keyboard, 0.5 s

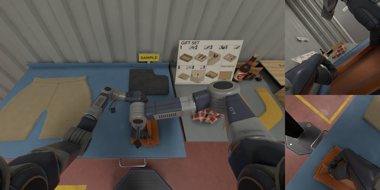R 20 648 215, 61 79 0, -79 61 2, 0, tips 15 37 125, 21 50 126, 7 51 125, -13 47 122, -28 49 109. L 16 648 413, 62 79 0, -79 62 1, 0, tips 18 -39 124, 22 -53 126, 8 -51 126, -12 -47 121, -28 -49 109. Base. Head 0 53. Camera 1508, 0 80 60, 100 0 0

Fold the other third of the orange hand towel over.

R> a9 s2 L> a4 s1
